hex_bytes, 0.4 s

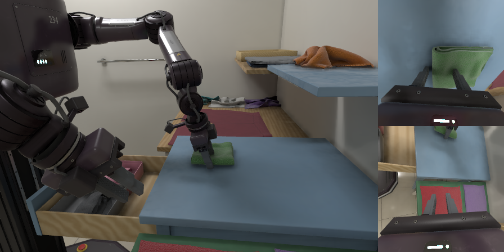R -111 232 334, 51 78 36, 86 -50 -12, 24. L 55 343 662, 29 95 16, 13 -20 97, 60. Base. Camera 510, -1 33 94, 100 4 0

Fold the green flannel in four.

800800800800800800C8980381080B800800800735800800800
